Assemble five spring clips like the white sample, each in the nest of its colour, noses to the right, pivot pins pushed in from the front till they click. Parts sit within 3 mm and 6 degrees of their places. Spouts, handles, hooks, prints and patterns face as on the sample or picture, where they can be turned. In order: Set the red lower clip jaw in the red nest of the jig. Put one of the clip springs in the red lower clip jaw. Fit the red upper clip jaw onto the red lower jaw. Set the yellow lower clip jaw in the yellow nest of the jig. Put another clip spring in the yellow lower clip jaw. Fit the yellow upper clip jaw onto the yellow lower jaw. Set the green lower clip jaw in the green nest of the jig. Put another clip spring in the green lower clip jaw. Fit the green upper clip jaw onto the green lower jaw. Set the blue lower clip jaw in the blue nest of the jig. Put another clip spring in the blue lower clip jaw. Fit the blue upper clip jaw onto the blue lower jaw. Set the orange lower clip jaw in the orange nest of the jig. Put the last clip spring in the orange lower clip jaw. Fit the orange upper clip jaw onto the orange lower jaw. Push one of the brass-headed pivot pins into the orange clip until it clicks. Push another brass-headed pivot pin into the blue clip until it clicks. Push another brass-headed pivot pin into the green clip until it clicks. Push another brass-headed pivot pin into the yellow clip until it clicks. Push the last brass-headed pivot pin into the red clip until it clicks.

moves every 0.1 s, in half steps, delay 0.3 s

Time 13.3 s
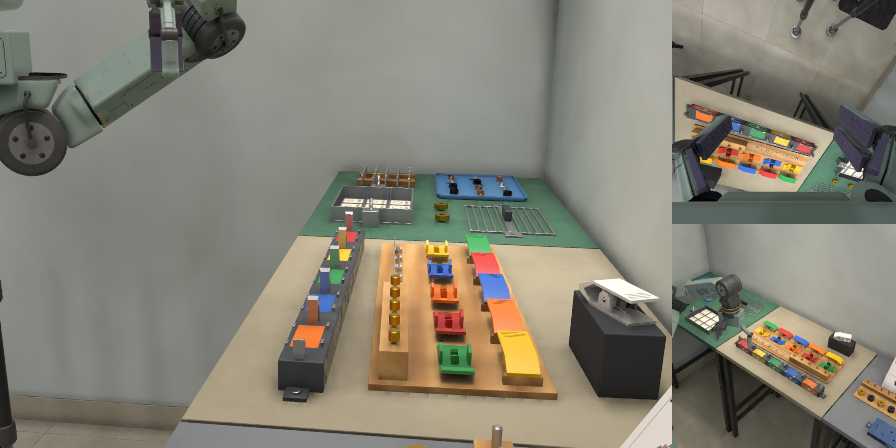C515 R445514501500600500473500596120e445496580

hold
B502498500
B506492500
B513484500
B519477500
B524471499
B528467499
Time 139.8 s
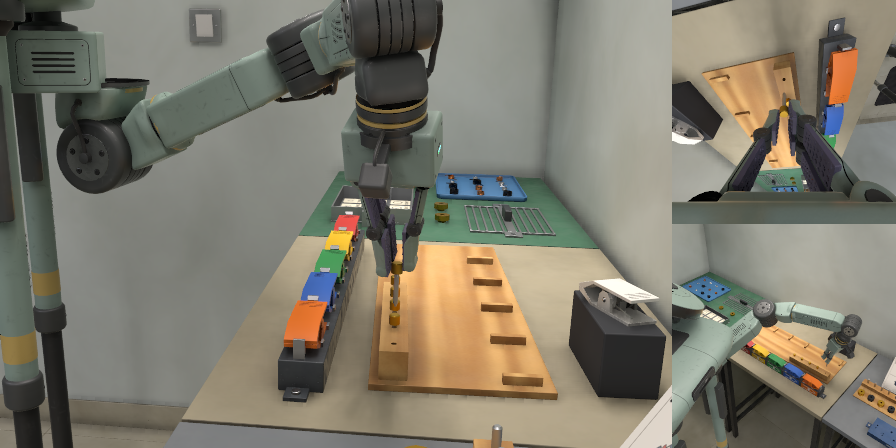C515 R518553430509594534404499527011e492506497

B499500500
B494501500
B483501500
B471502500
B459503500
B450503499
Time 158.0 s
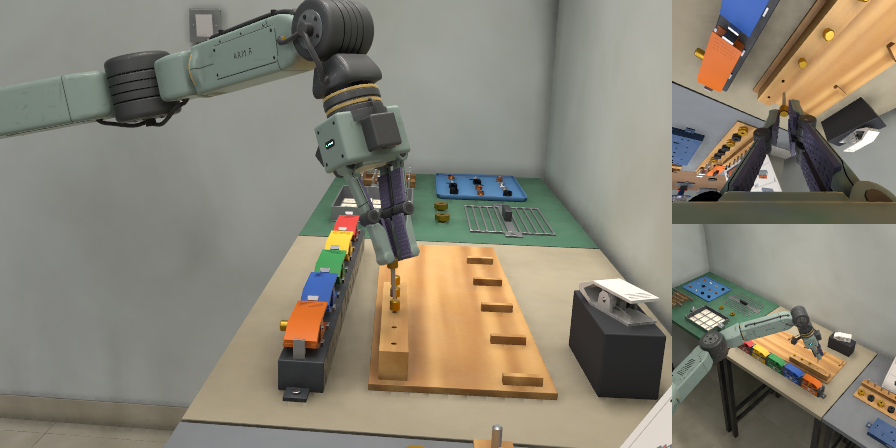C515 R515551442532589468586487550011e431517522

R455492522513542460500e469506589
R453500522517540459500e468504579
R452508520519538459500e465502573
R454514520523536459500
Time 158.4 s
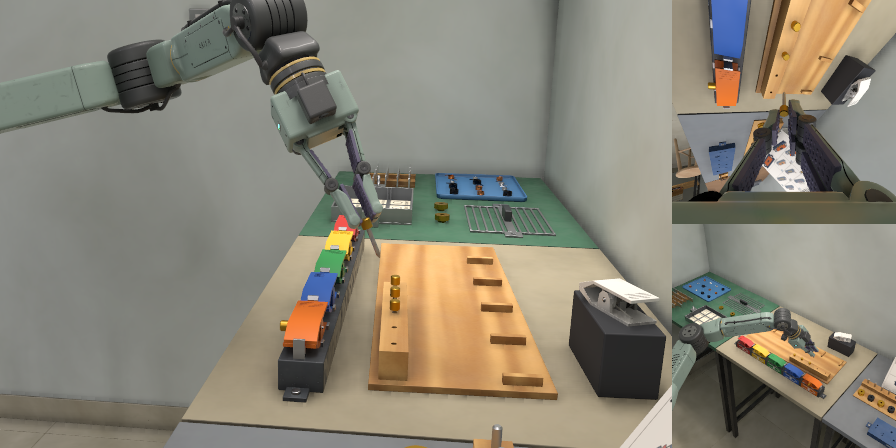C515 R507545446546580462589461523011e426516538

R455518522525534458500
R453522522527532460500
R455526524531530460500
R457532524533526457500e467492541
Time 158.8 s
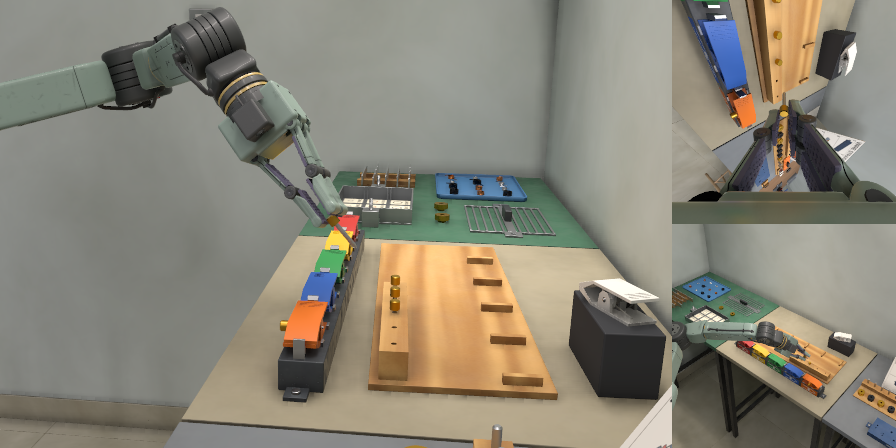C515 R497547451559570459573432490011e419516554

R457536522535522457500
R459542522537520457500
R462544521537518457500
R464550521539514457500
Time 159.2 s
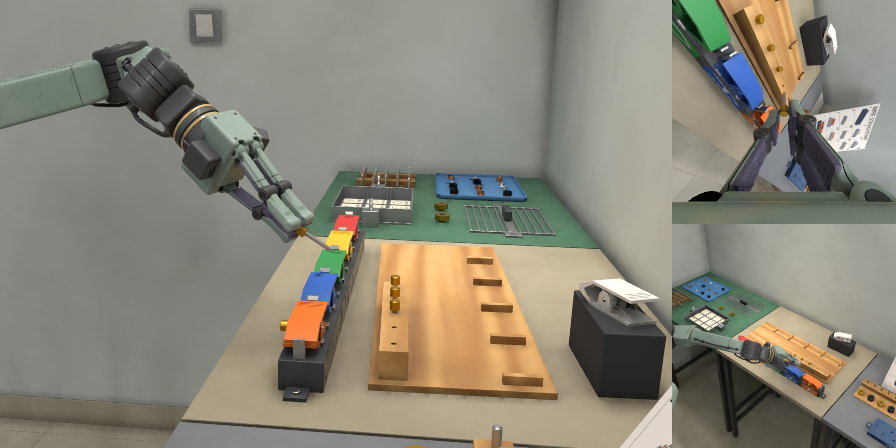C515 R485555457573556461539419456011e410516566

R468554518539510457500
R476558513539506458500
R483556510533504463500
R493544505523502475500
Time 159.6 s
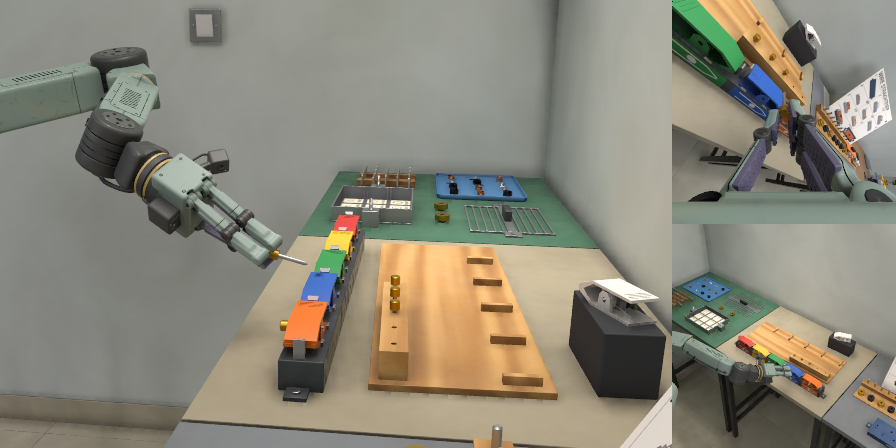C515 R478564461583543465510426433011e408519569

R500530502512500486500
R508516501e509504491
R512506498
hold
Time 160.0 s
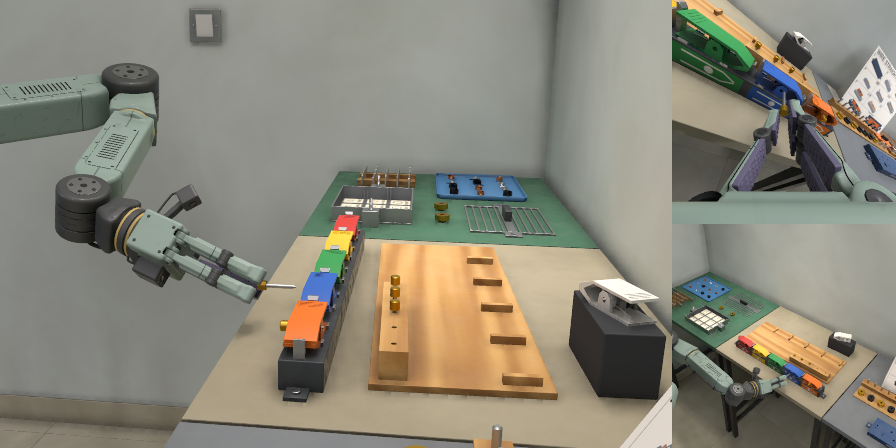C515 R475576463591529471492442419011e413528566

R502500500
hold
hold
hold
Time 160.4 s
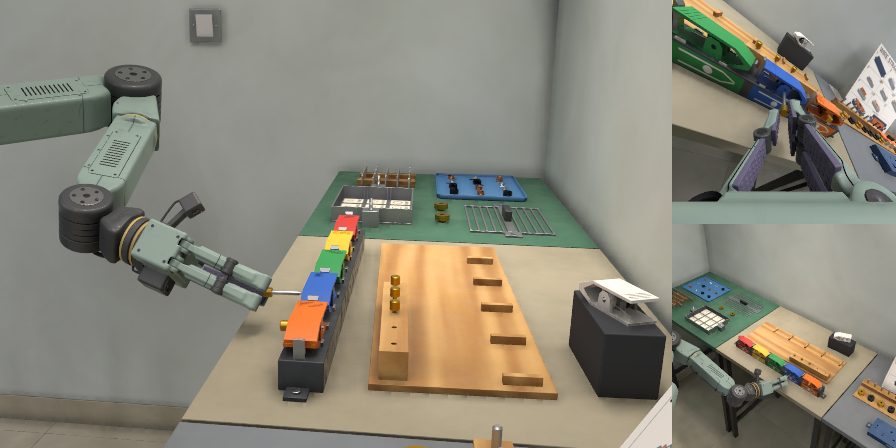C515 R477576463591529471492442419011e413527565

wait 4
R504500499
R508500499
R510500497
R510500499
R510500499
R510500499
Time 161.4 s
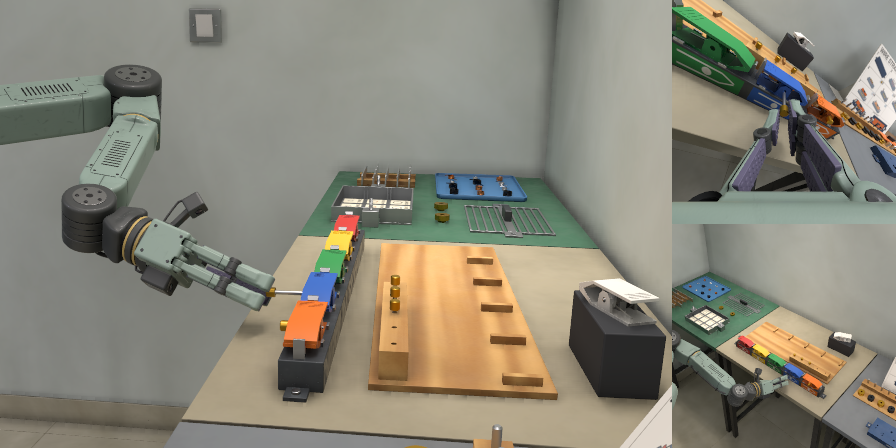C515 R478576463591529471492442419011e414527565

R512500498
R512500500
R510500501
R510500499
